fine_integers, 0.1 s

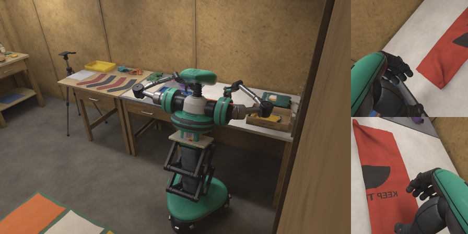R 533 -90 93, 3 4 -100, 67 74 5, 58, tips 15 10 124, 21 83 125, 4 83 125, -12 83 122, -27 86 110. L 463 232 149, 15 -5 -99, -91 37 -16, 51, tips 15 -14 125, 21 -80 125, 4 -80 125, -12 -81 121, -28 -83 109. Base. Camera -1386 -656 1164, 74 42 -53, 46 -88 -5
53349,-9007,9287,11232,29159,813,5760,1499,1025,12407,2114,8287,12542,398,8285,12539,-1237,8331,12177,-2748,8571,10953,46324,23203,14946,-16968,25185,-1931,5139,1463,-1385,12453,2071,-8011,12528,372,-8038,12532,-1222,-8065,12125,-2762,-8285,10922,0,0,0

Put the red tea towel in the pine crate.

54207,-7262,9230,9298,29855,832,5766,1505,1029,12409,2111,8306,12542,401,8311,12535,-1288,8365,12178,-2739,8574,10953,46133,23869,16118,-16467,25604,-2020,5169,1470,-1363,12453,2068,-8029,12529,375,-8044,12528,-1220,-8083,12127,-2765,-8302,10920,-2,1,0
